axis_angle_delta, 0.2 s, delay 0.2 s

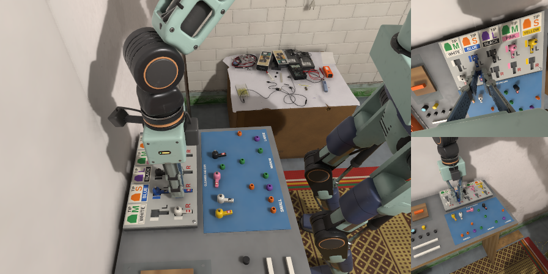R 533 288 37, 0 -1 -100, 16 -99 1, 14. Base. Camera 416 611 514, 11 -69 -72, -99 -13 -4

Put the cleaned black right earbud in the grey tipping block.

position: 0.0 0.0 0.1; gripper: 2.4
